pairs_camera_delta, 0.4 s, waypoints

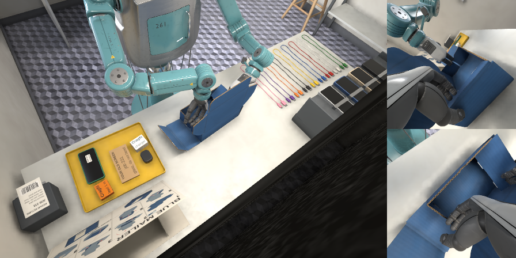R -19 -32 952, -54 78 30, 55 6 83, 20, tips 15 29 124, 21 64 124, 4 63 125. L 177 -119 1028, -10 74 66, 74 -39 55, 31, tips 15 -21 124, 21 -67 125, 4 -65 125. Base. Camera 890, 6 -49 -87

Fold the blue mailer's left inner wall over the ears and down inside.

R: position x=-5 y=+8 z=+11 rotation rx=+0.1 ry=-0.9 rz=+0.6 grip=+21 thumb thumb_x=+0 thumb_y=+0 thumb_z=+1 index index_x=+4 index_y=+25 index_z=+3 middle middle_x=-2 middle_y=+17 middle_z=+4 | L: position x=+0 y=+7 z=+8 rotation rx=+1.8 ry=+2.2 rz=-1.2 grip=-17 thumb thumb_x=+1 thumb_y=-7 thumb_z=-1 index index_x=+0 index_y=+6 index_z=-1 middle middle_x=+0 middle_y=+6 middle_z=-1 | base forward=+0 left=+0 turn_left=+0.0
